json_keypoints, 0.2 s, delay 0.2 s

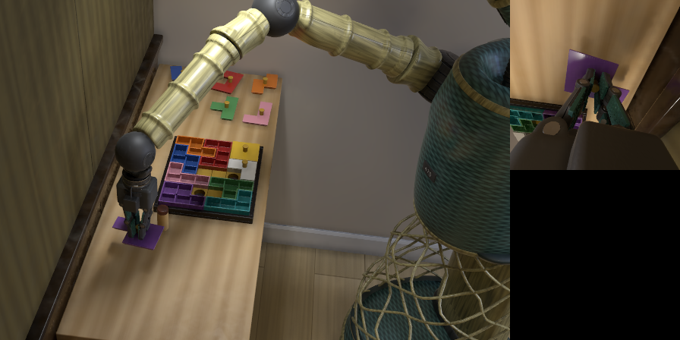R 927 -53 88, 0 0 -100, 87 -50 0, 12. Camera 1086 1117 1291, -27 -71 -65, -95 29 7
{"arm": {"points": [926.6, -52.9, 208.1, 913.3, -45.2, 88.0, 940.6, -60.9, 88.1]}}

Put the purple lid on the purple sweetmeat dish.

{"arm": {"points": [902.6, -80.4, 231.9, 897.4, -71.3, 111.9, 906.9, -89.4, 111.8]}}
